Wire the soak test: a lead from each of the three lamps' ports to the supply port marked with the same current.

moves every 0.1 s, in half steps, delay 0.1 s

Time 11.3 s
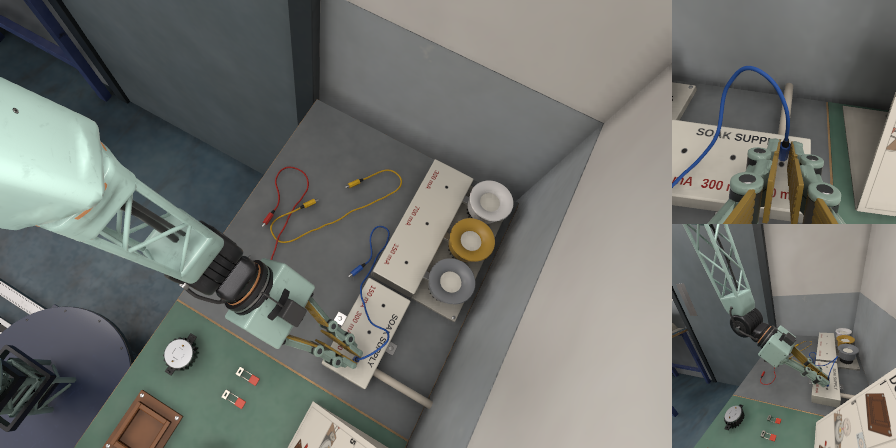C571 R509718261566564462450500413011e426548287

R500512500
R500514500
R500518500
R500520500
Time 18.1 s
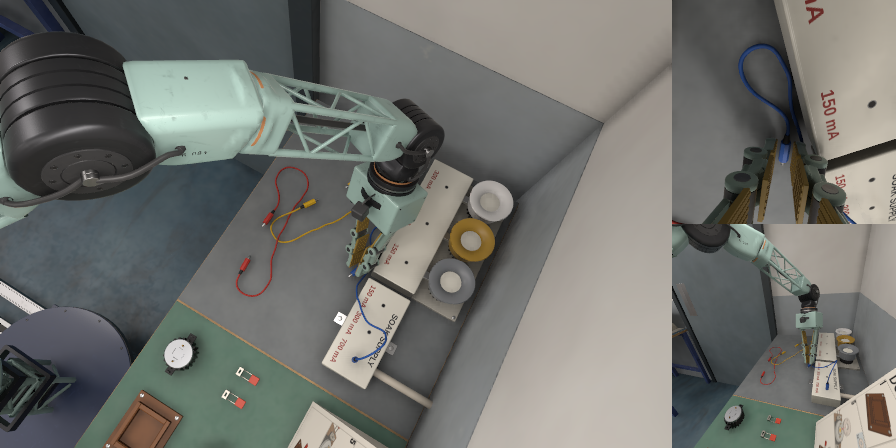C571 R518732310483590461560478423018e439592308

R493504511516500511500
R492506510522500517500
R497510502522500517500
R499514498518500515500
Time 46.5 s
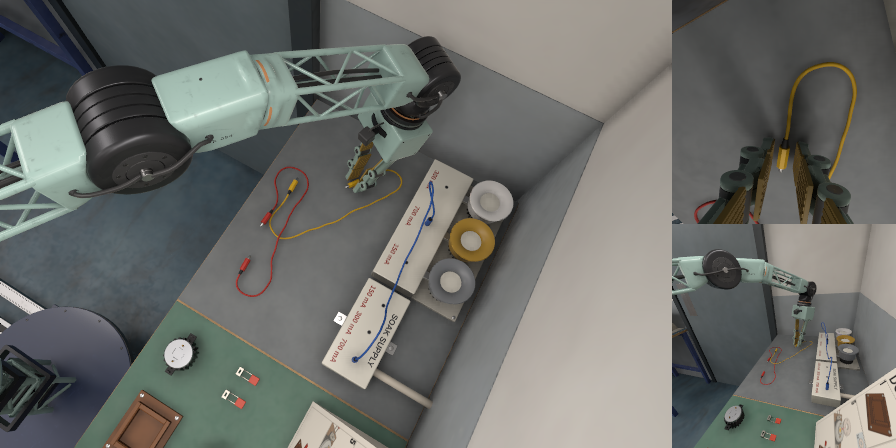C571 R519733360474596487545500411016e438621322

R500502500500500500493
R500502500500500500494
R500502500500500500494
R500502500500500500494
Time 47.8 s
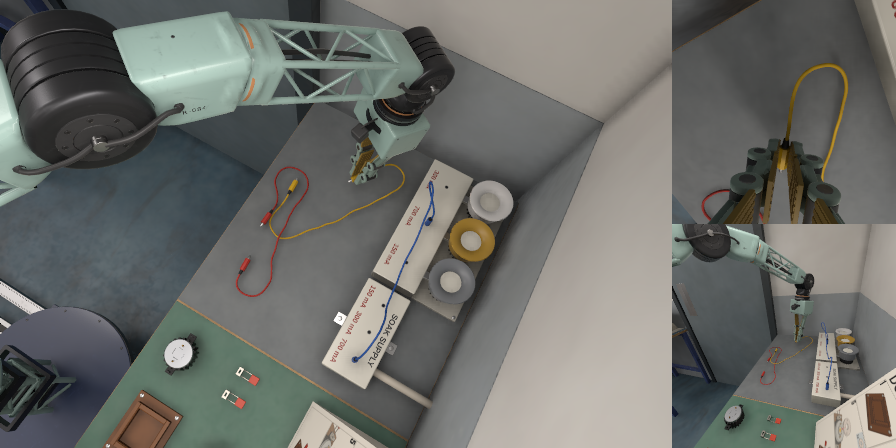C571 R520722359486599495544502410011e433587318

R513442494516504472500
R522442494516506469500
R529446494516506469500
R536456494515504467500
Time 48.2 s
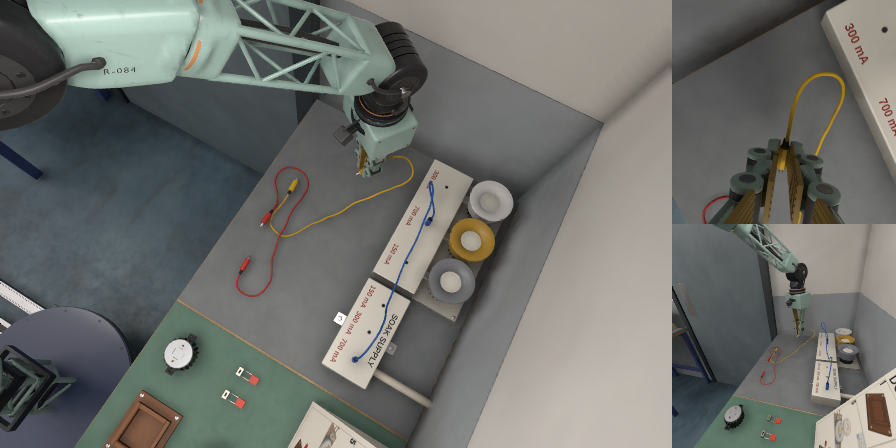C571 R523710358508599506541503409011e425561311

R542466493514506466500
R547474492516506465500
R550484493514506466500
R550492493514506466500
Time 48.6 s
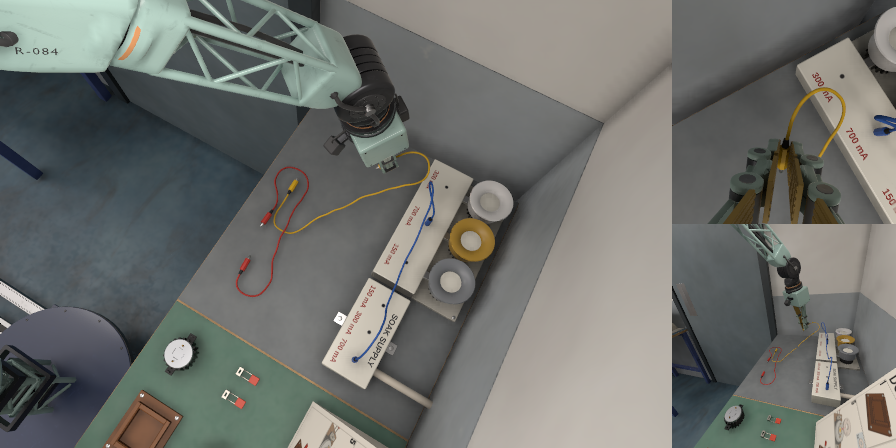C571 R533704357532593517538503408011e420550307

R550498493513506464500
R549508491512508462500
R547514492512508462500
R547518492512506462500
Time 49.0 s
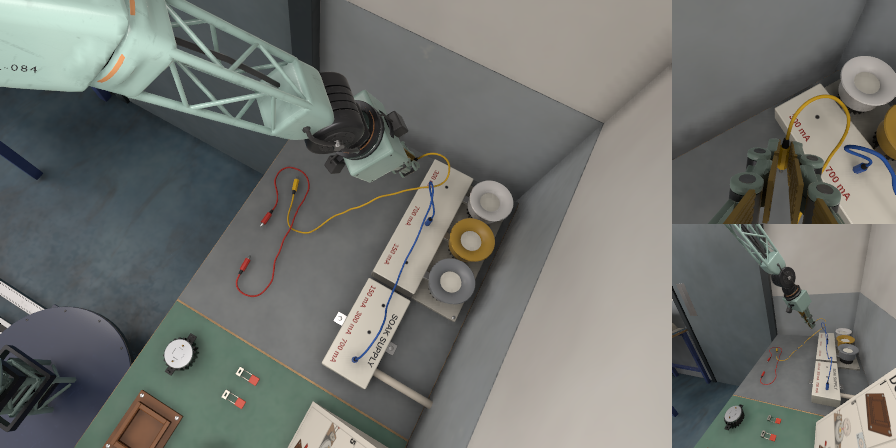C571 R543703355556580523534503406011e421551306

R548522487510506463500
R545526494510506463500
R544530495509506462500
R544532495509508462500
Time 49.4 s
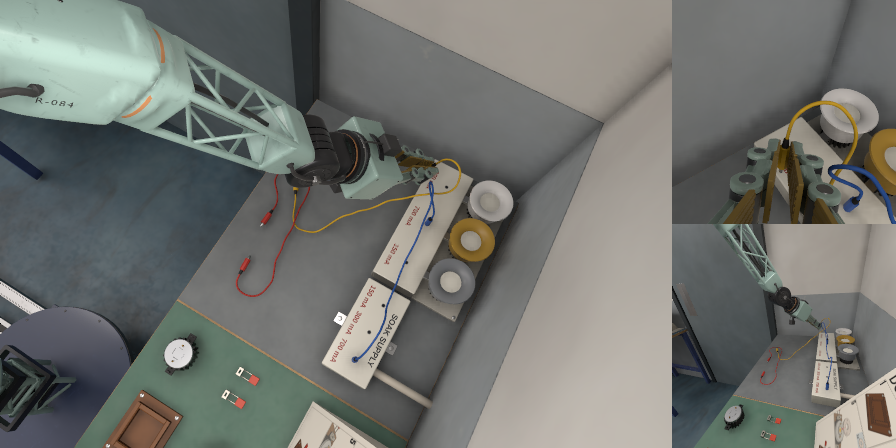C571 R553708353575561526531502405011e427562307

R541534494509508462500
R536534494509506464500
R530530496507504470500
R521524496505504478500
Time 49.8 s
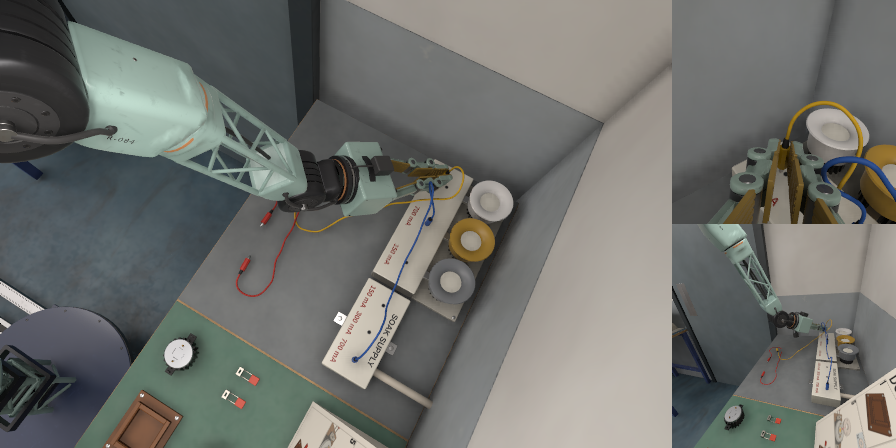C571 R561714352589539525527501404011e434579310

R513518499502502485500
R507512500
R503506501501500497500
hold
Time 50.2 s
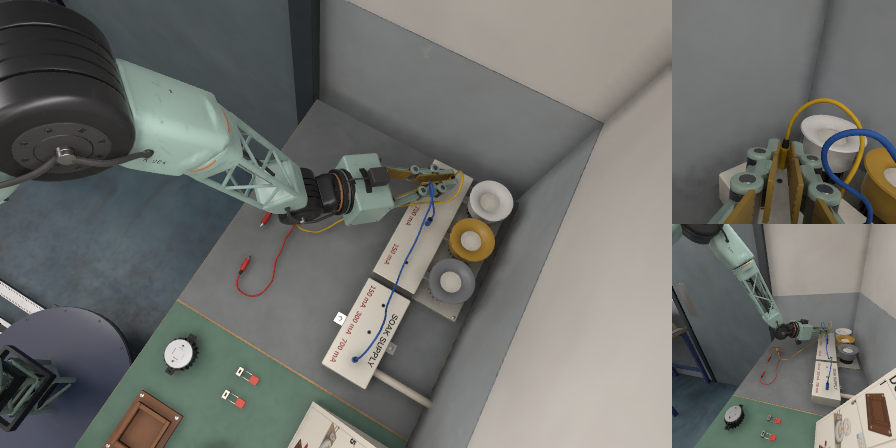C571 R563717351592530525526500403011e436586311

R500500500
hold
R500504500
R503510501
R503512501
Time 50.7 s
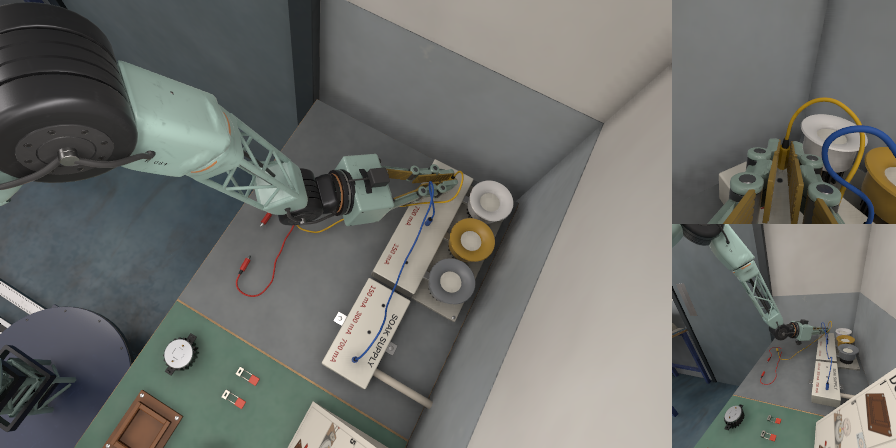C571 R564718351592530525526500403011e436587311

R502514499
R499514498
R500514500
R500514500
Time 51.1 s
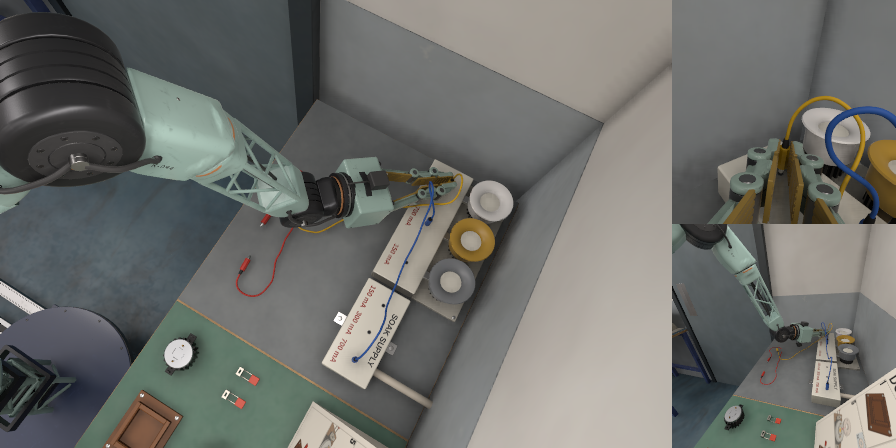C571 R564720351592530525526500403011e437589311

R500518500
R500524500
R500530500
R500530500
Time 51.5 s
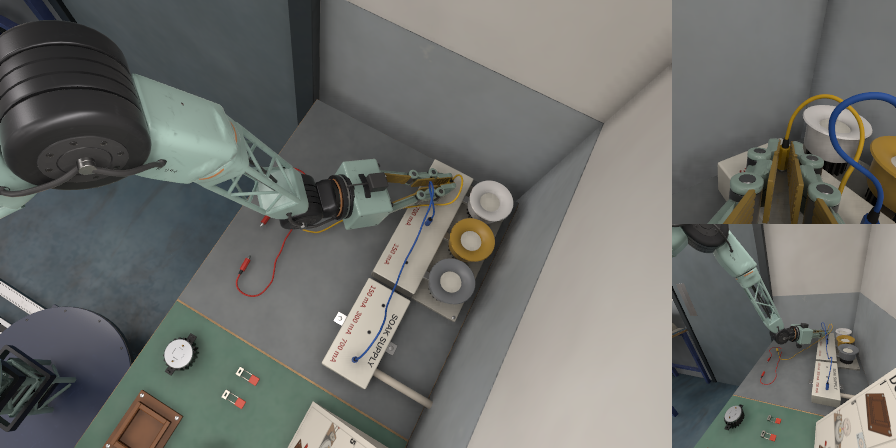C571 R564722351593528525526500403011e438593311

hold
R497516499
R499508498
R499502498
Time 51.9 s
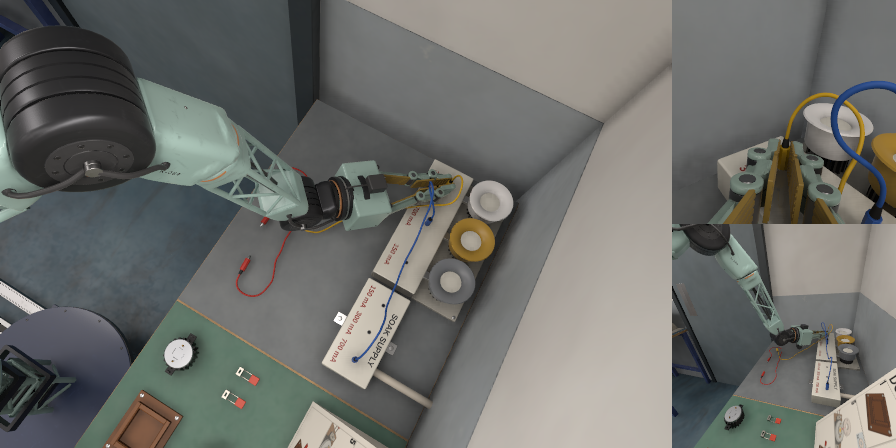C571 R564723351593528525526500403011e438593311

R499498498
hold
hold
R497498499500500500513
hold
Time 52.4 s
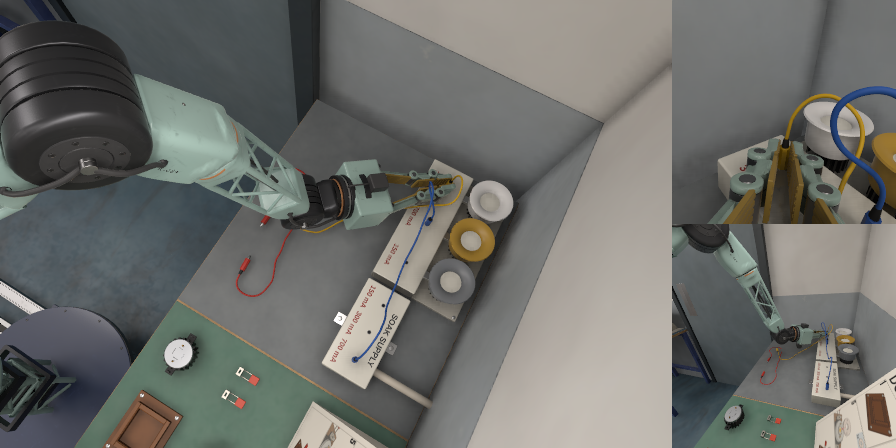C571 R564723351592530525526500403011e437592311

hold
hold
hold
hold
R500498500
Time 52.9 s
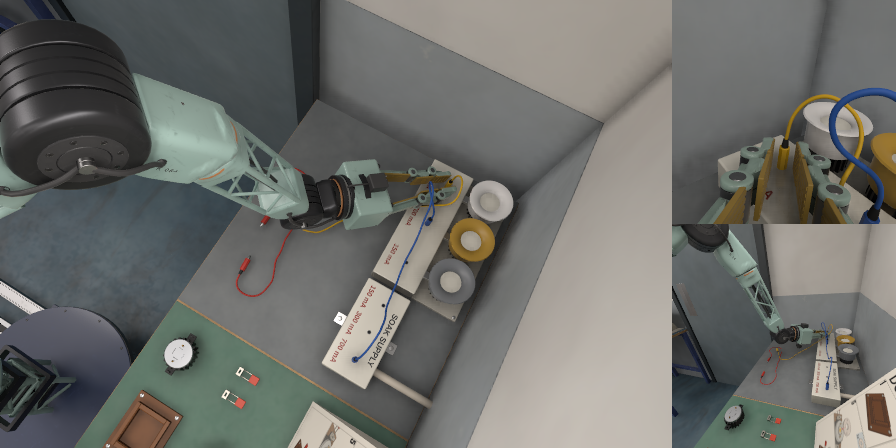C571 R564723351592530525526500403024e437591311

R495496499
R489490497
R478482495499500503500
R467474492497500507500
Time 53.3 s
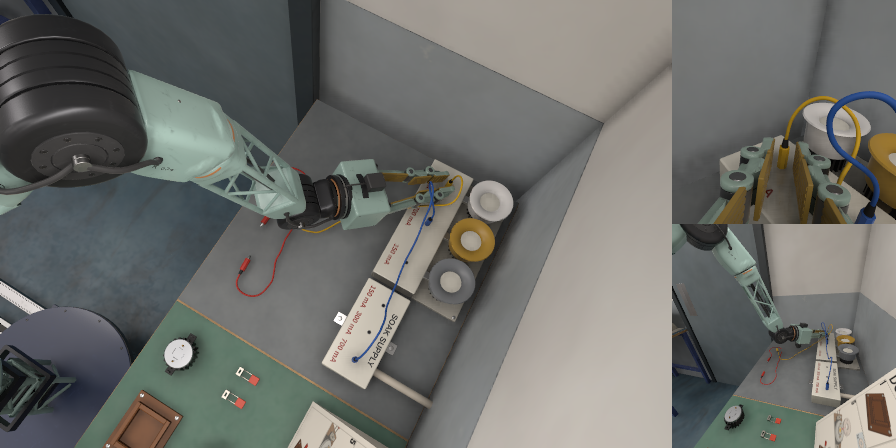C571 R562721351592530525526500403024e437590311

R457468491495498510500
R453470491493496516500
R451470492490494525500
R450468491485492530520
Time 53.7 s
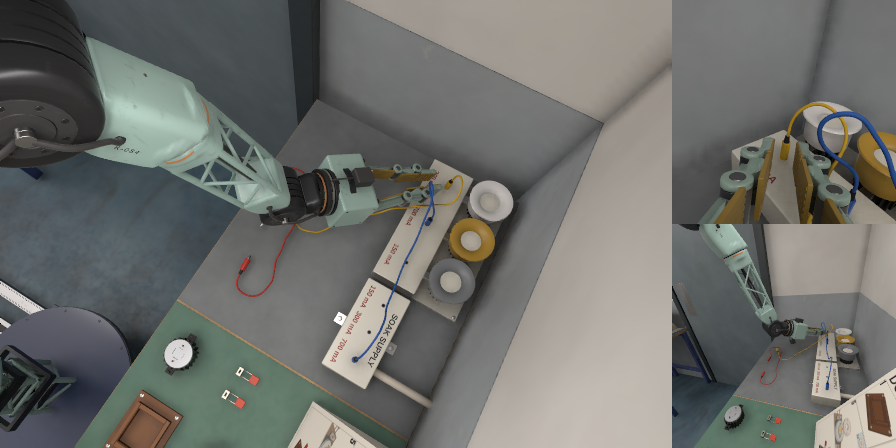C571 R551714349587542526529498404024e431571309

R450470491483490534500
R448474492484488535500
R447474495483488534500
R446476496481488535500
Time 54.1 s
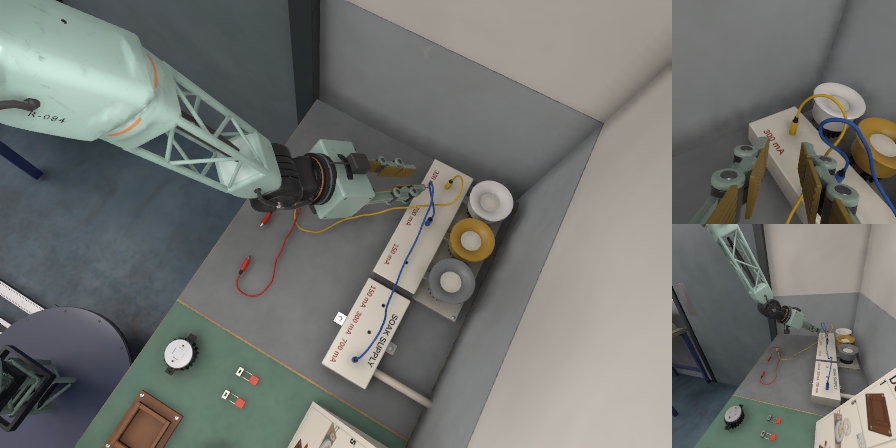C571 R539708347574562526537494407044e423552304

R446480496481488535500
R446480496480486533500
R447484497480486533500
R447486497479486531500
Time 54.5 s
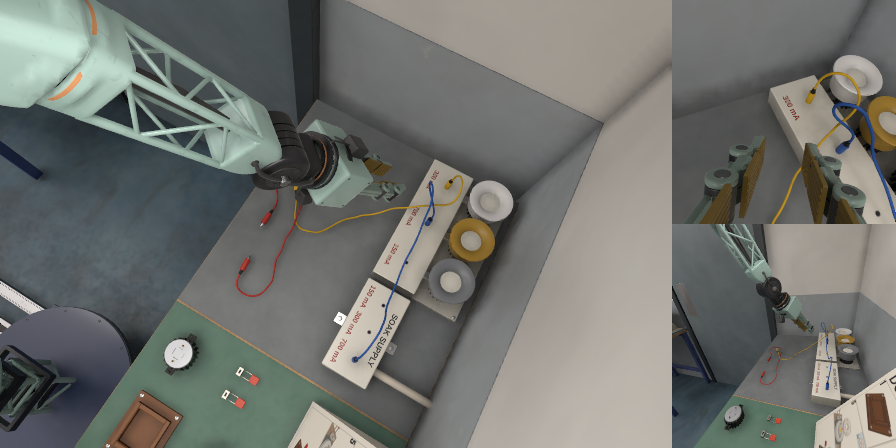C571 R527704346555581522547491412044e416541302

R445486498479486531500
R444488501478486530500
R444490501478488530500
R445494498477488531500
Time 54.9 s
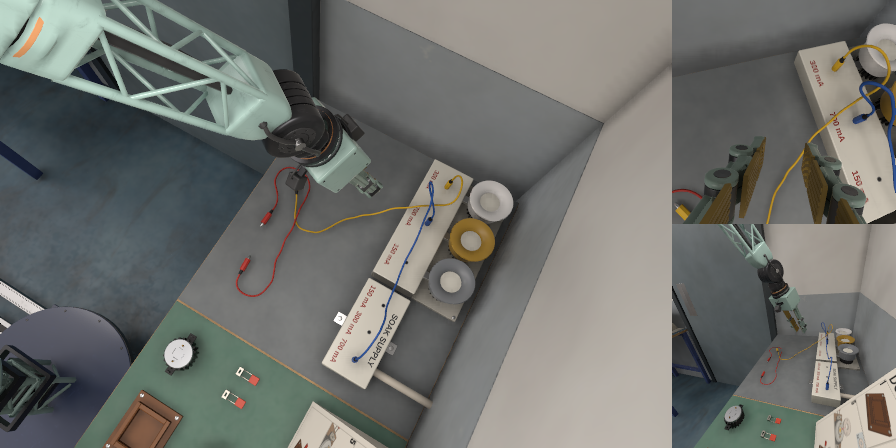C571 R515701346536593513558489419044e411536303

R444496501477486531500
R445498503475486529500
R446500500475488529500
R444504501475488529500
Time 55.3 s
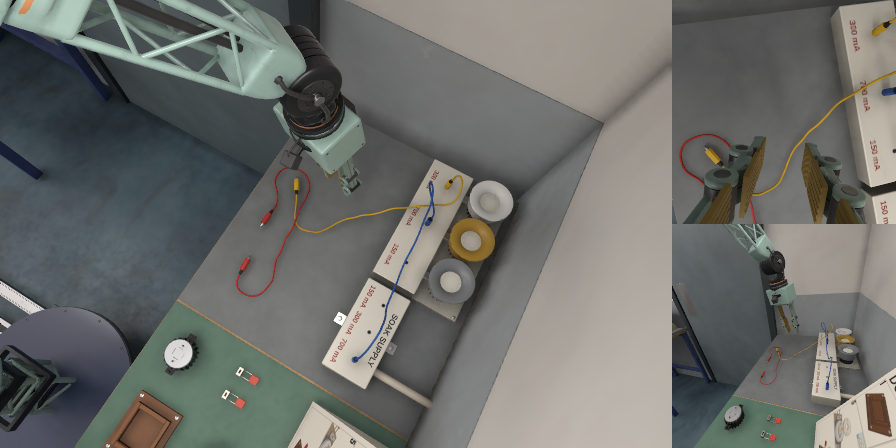C571 R503700345515599499568489427044e411538309

R444506501475488529500
R445508503474488527500
R445512503473488528500
R445516503473490528500
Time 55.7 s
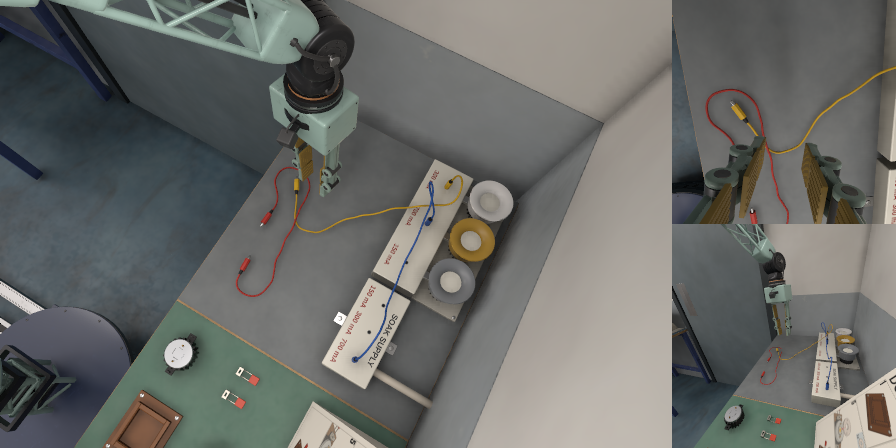C571 R493701346499599484575491435044e412543315

R444520501473490528500
R447522502472490527500
R449528501470490528500
R451534500471492529500
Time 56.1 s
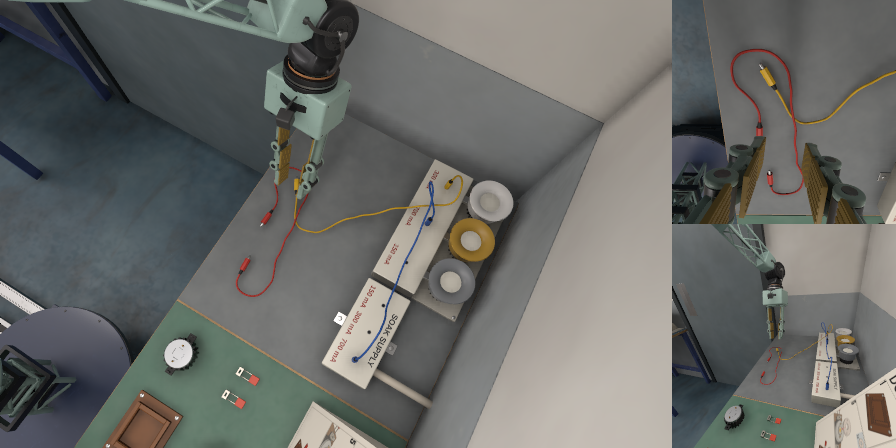C571 R480706346481591462582494444044e415559328

R457542498470494528500
R461544498471494525500
R473544498474496523500
R484538496480498517500
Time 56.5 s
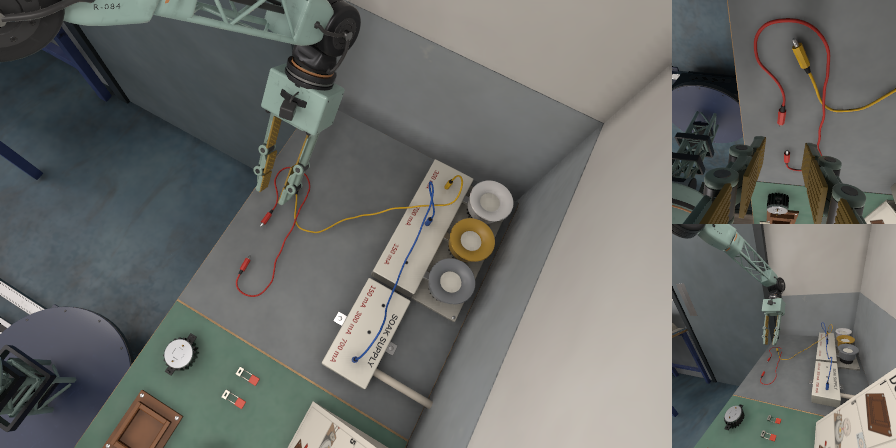C571 R472714345469579447585498448044e418575336

R492530498486498511500
R495516499491498508500
hold
hold
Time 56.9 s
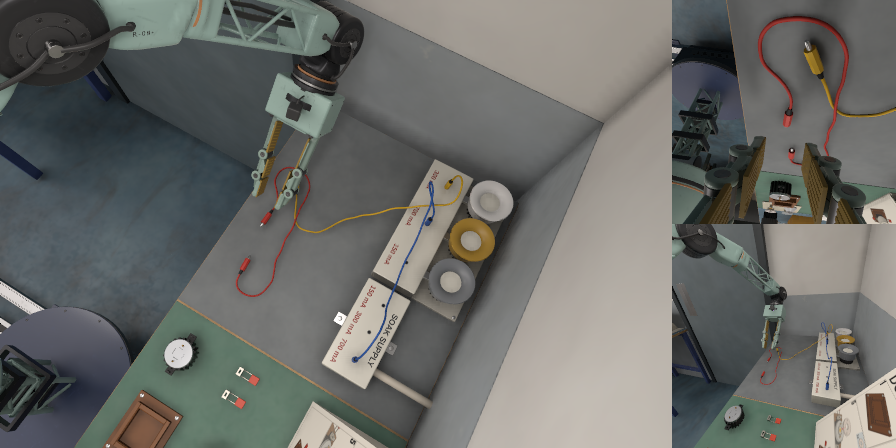C571 R471719345463571439586501449044e421592341

R500500500
hold
R499504498500500500480
R497508495
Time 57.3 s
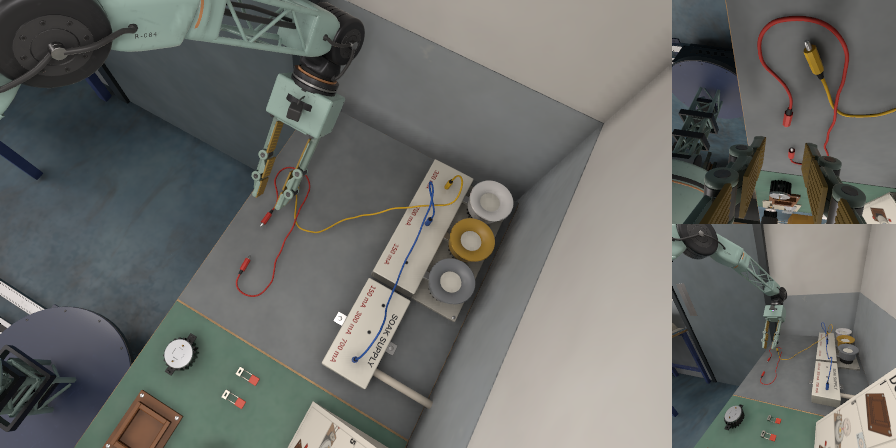C571 R471719345463571439586500449044e421592341

R493518488500502500500
R490534480
R489548478
R492550486
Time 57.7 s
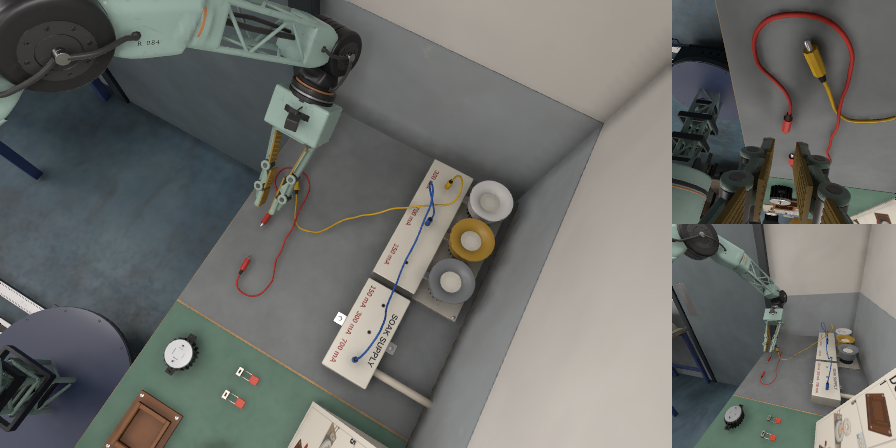C571 R469726341463570440585500448024e423594340

R496544493502502499500
R499532498
R500518500
R500506500
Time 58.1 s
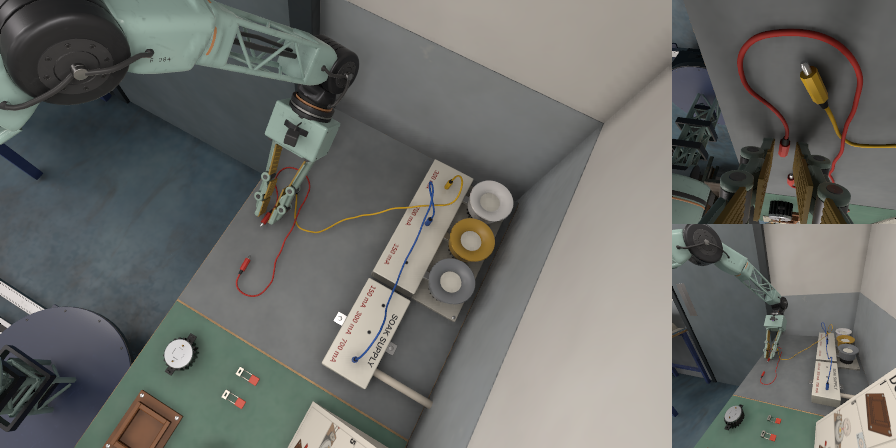C571 R468733340462571440585501447024e424598340

R500504500
R500504500500500500500
hold
hold
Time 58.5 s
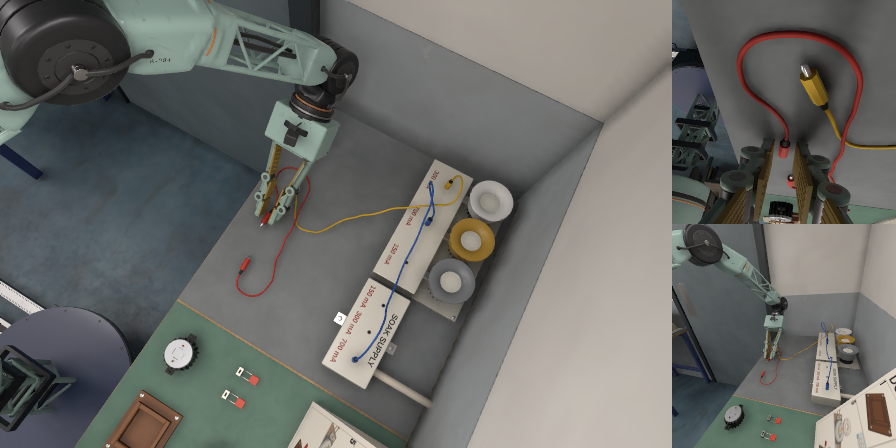C571 R468733340462570440585500447024e424599340

R500504500502500499490
R500504500502500499490
R500504500500500500490
R500504500500500500490
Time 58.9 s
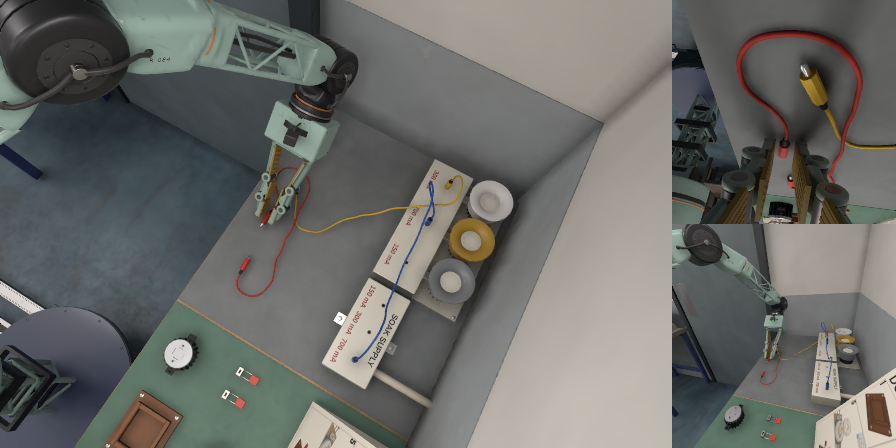C571 R468733340462571440585500447014e424599340

R498502501500500500486
hold
hold
hold
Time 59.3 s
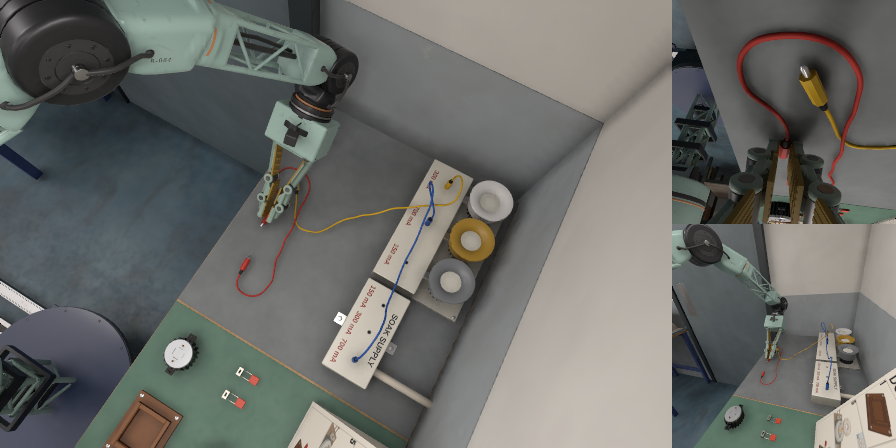C571 R468733340462571440585500447011e424599340

R500500500
R500494500
R500482500502500499500
R503462498506500494500
R507446496512502488500
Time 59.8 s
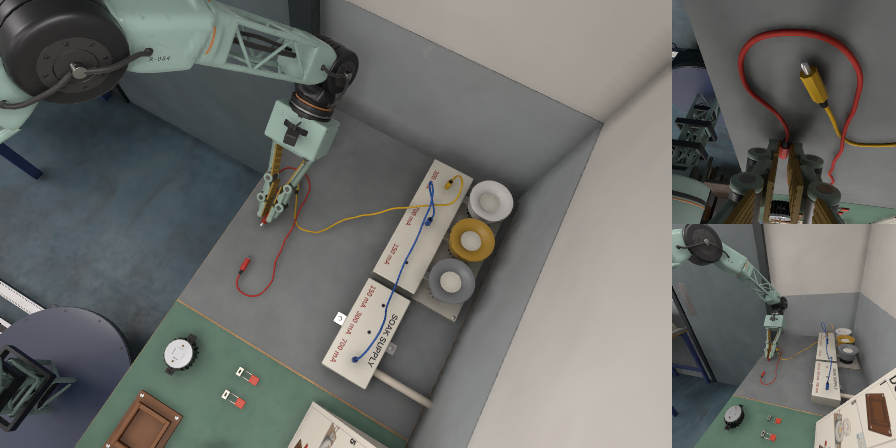C571 R468731340463571440585500447011e423593340

R514434492517504482500
R519432486521506478500
R531434481525510475500
R539438476527512474500
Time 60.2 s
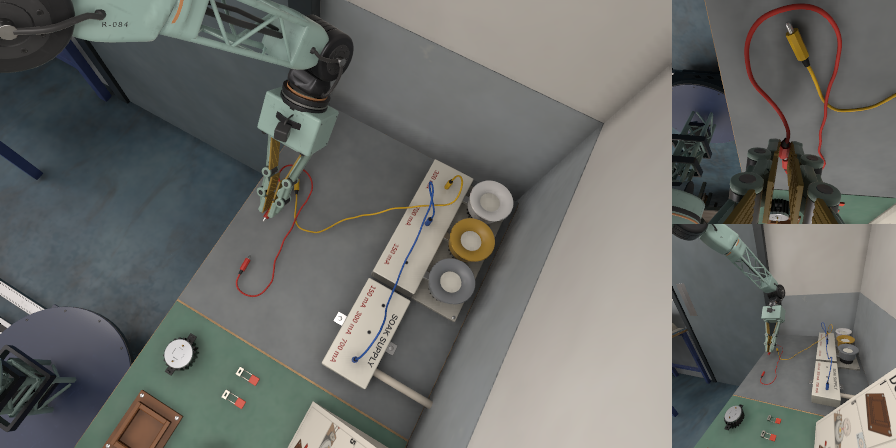C571 R471719338471581449583495445011e419574333

R547446474526512473500
R553454472525512471500
R558462472523512472500
R558470469523514472500
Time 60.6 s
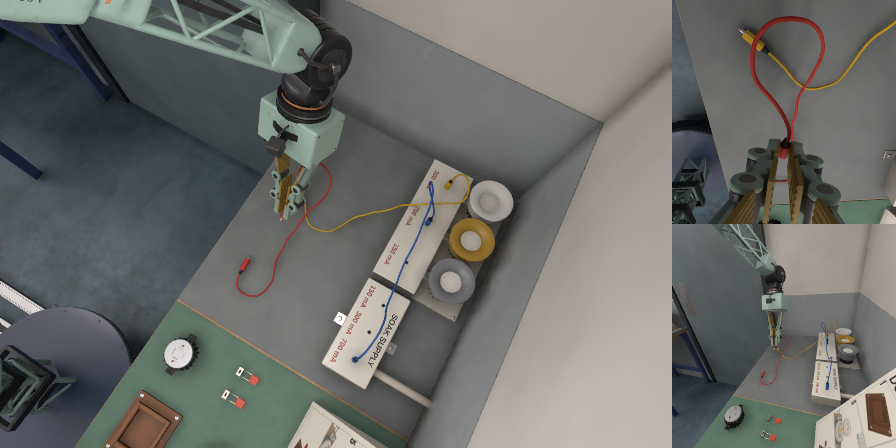C571 R483706332487594469575489435011e414547315

R558478469523514472500
R559484471523514472500
R559490471521514473500
R561494470520514471500
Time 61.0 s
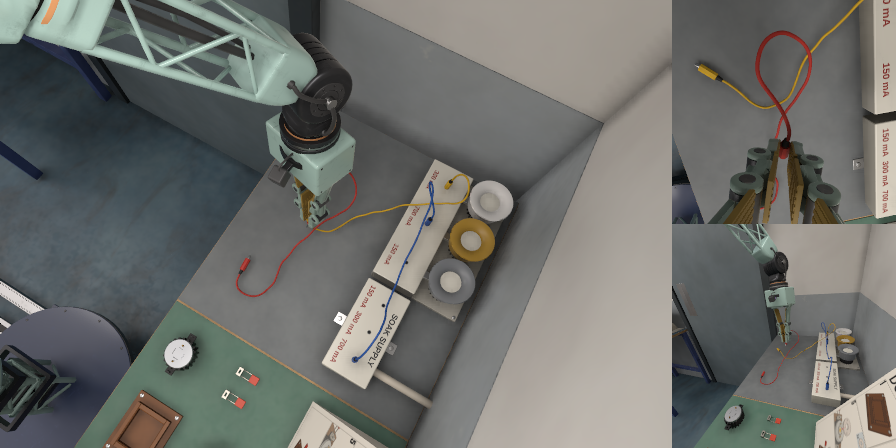C571 R496702325504599486565487425011e413537302

R559498471520514471500
R559502471520514471500
R558508472520514471500
R556512473520514471500
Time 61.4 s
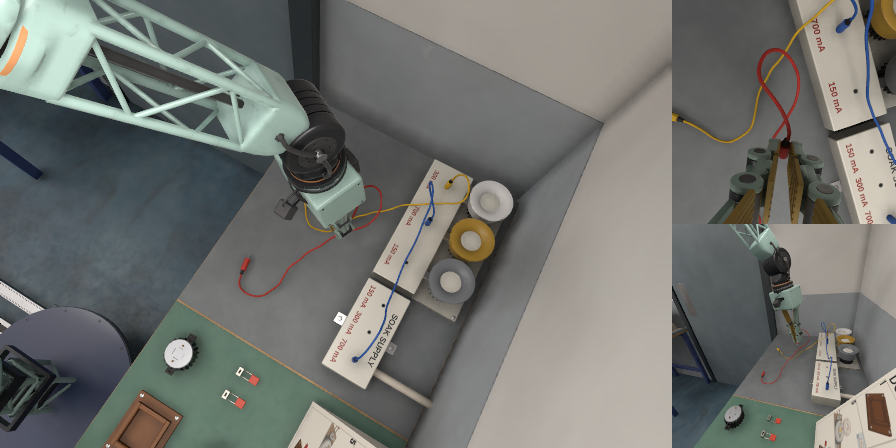C571 R509702319523597499553487417011e413533293

R557516475520514471500
R557518475521514473500
R555524476520514471500
R554526477520516471500
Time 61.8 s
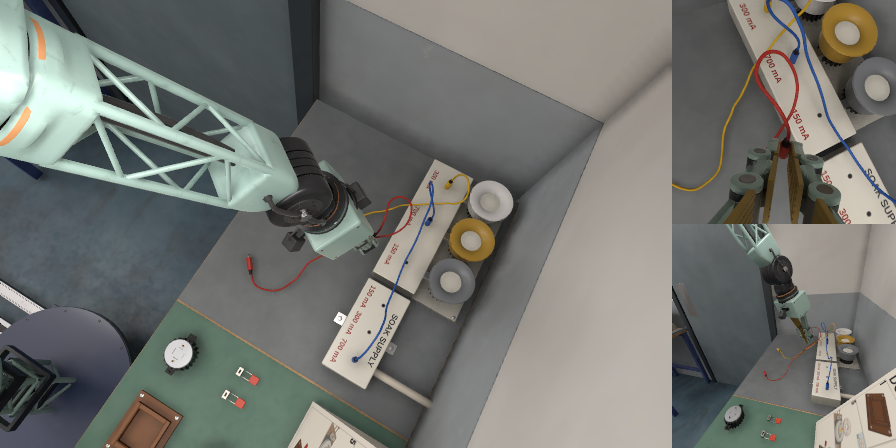C571 R521705313542590510541491409011e417536285

R553528479520514471500
R554530477518512472500
R544532485516512476500
R533530489513510478500
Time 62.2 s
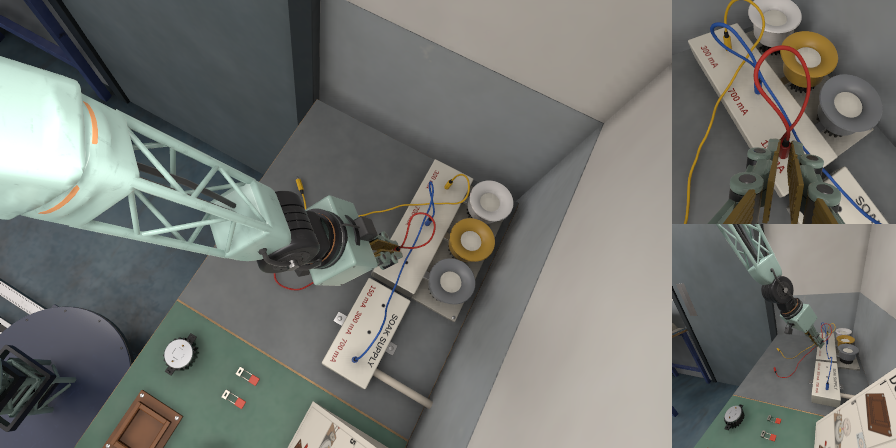C571 R533711308560579517530497405011e424544281

R522522494508506483500
R513518499505504490500
R507510500
hold
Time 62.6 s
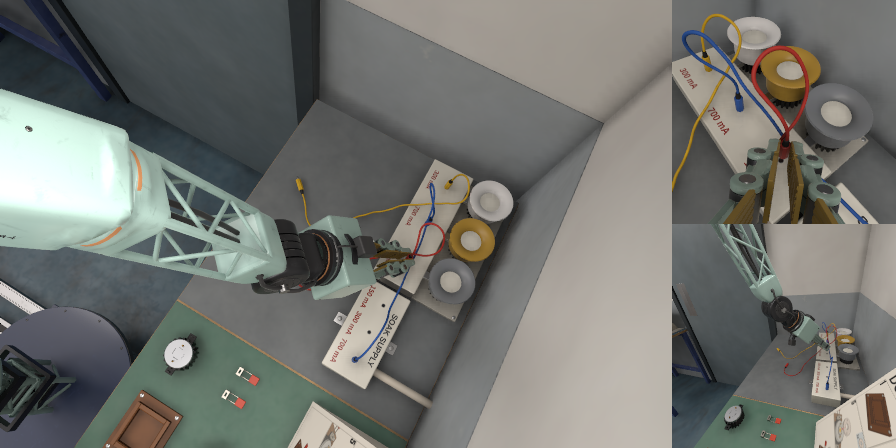C571 R537715307568571518526500403011e428549281

hold
hold
R499508503
R499514503
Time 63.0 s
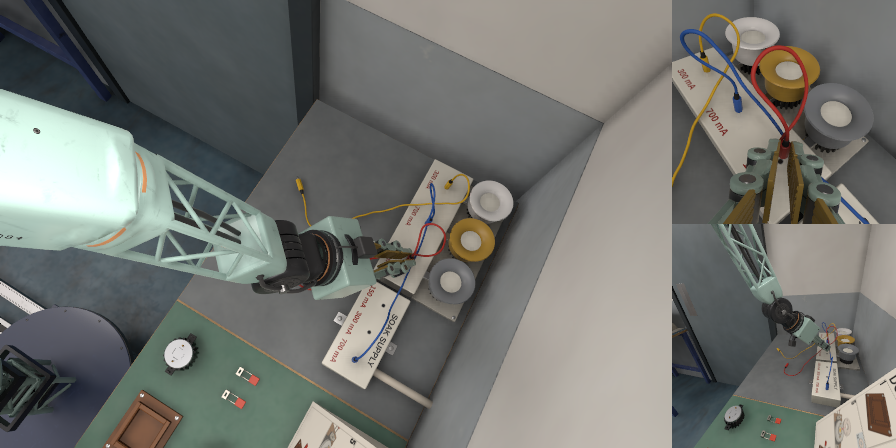C571 R537715307568571518526500403011e428550281

R499516503
R501514502
R500512500
R500514500
